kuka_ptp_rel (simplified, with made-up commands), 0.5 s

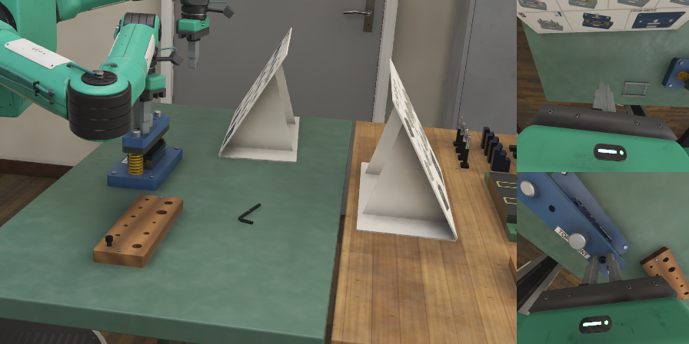R joints 79 43 -75 135 -91 101 -139, 392 -146 122, -1 0 -100, 75 -66 0, 18. L joints 100 59 -89 121 99 -95 46, 481 263 182, 0 0 -100, -30 -96 0, 0. Torso joints 619. Base. Camera 589 -1694 582, 4 94 -34, 100 -2 5

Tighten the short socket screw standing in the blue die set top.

R: PTP_REL {A1 -0.11, A2 0.10, A3 0.14, A4 0.00, A5 0.14, A6 0.03, A7 4.66}
R: GRIP(0.4)
